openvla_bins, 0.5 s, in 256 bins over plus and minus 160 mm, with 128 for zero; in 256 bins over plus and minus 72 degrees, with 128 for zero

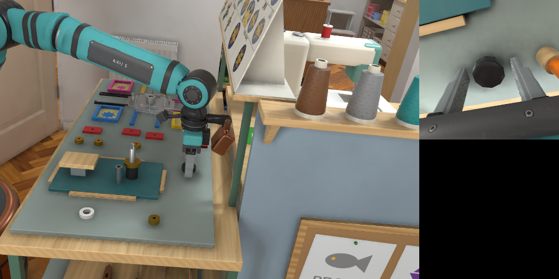R -56 72 1127, -12 88 46, -2 -47 88, 56. Camera 620, 11 -88 -46

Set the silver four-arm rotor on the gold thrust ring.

128 128 128 128 128 128 7
